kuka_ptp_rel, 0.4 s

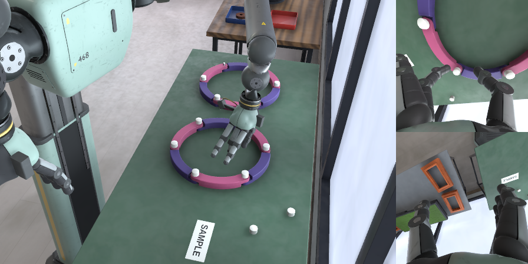R joints 1 136 3 110 -75 44 27, 399 -467 440, 0 0 -100, 0 100 0, 126, tips 0 -75 145, 23 74 147, 0 74 147, -23 74 147. L joints 90 48 -110 112 -65 0 54, 450 201 101, -6 -16 -99, 12 98 -17, 45, tips 0 32 145, 23 -100 131, 0 -30 147, -23 -103 129. Torso joints 816. Base. Camera 849 -692 934, -41 67 -62, 85 52 1

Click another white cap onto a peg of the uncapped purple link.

R: PTP_REL {A1 0.18, A2 0.28, A3 0.01, A4 -0.24, A5 -0.25, A6 0.40, A7 -0.34}
L: PTP_REL {A1 -0.47, A2 -19.72, A3 1.17, A4 -17.81, A5 -1.12, A6 3.15, A7 3.38}
L: GRIP(45.5)
SET_torso({t1 -3.0})
